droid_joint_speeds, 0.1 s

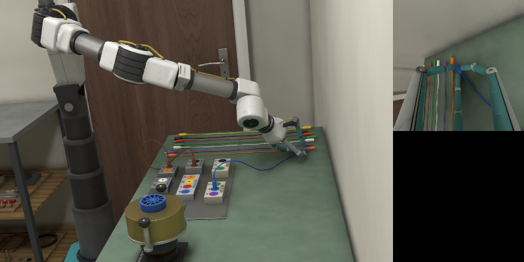R joints 72 43 -96 57 133 -28 122, 800 -301 16, 58 49 -65, -50 -42 -76, 15, tips 0 -17 199, 11 6 198, -12 5 198. Torso joints 458. Base. Camera 516 -1955 664, -3 95 -31, 99 0 -11

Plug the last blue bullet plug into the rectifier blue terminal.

[0.02, 0.00, -0.02, 0.02, -0.02, 0.01, 0.04, 0.92, 0.000, 0.000, 0.000, 0.000, 0.000, 0.000, 0.000, 0.000, 0.000, 0.000, 0.000, 0.000, 0.00]
